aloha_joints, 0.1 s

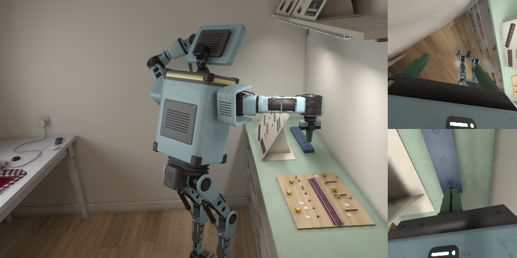R joints 107 62 -106 91 -91 71 -11, 491 -410 872, -1 1 -100, 65 -76 -1, 2. L joints 149 62 -92 107 118 -115 51, 379 337 1249, 0 0 -100, 0 -100 0, 110. Torso joints 461. Base. Camera -1104 -1127 1670, 64 67 -37, 69 -71 -10
[2.593, 1.082, -1.599, 1.863, 2.067, -2.010, 0.888, 1.00, 1.862, 1.076, -1.856, 1.592, -1.594, 1.243, -0.188, 0.02, 0.461, 0.000, 0.000, 0.000]

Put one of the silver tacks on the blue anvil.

[2.594, 1.081, -1.599, 1.864, 2.067, -2.010, 0.889, 1.00, 1.853, 1.070, -1.857, 1.588, -1.597, 1.235, -0.186, 0.00, 0.461, 0.000, 0.000, 0.000]
